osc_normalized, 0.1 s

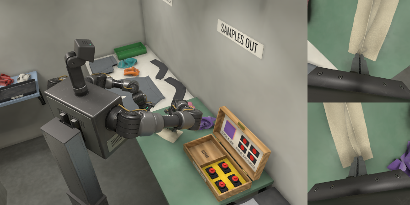R 571 -127 63, 21 20 -96, 98 -6 20, 2. L 584 92 64, 22 -21 -95, -97 1 -22, 2. Base. Camera -523 -954 1376, 59 53 -61, 61 -79 -9

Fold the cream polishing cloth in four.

[0.026, 0.001, -0.035, 0.003, 0.029, -0.011, 1.00, 0.028, 0.000, -0.037, 0.003, 0.020, 0.002, 0.99, 0.000, 0.000, 0.000]
